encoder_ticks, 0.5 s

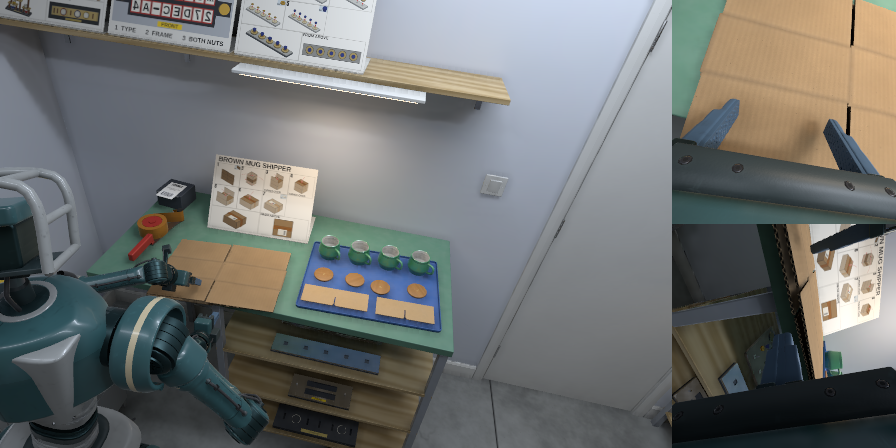R joints 1 34 -50 106 -56 -50 0, 458 -169 -6, 97 0 -26, 26 0 97, 0. L joints 47 7 -69 83 10 -78 68, 553 -28 39, 65 -4 -76, -1 -100 4, 100. Torso joints 508. Base. Camera -453 -566 1104, 81 3 -59, 11 -99 10
2058,2438,1481,3257,1409,1481,2054,0,2587,2126,1263,2998,2163,1164,2821,100,508,0,0,2048

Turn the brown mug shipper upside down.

2101,2424,1490,3217,1444,1511,2038,0,2576,2120,1257,2970,2150,1191,2826,100,508,0,0,2048
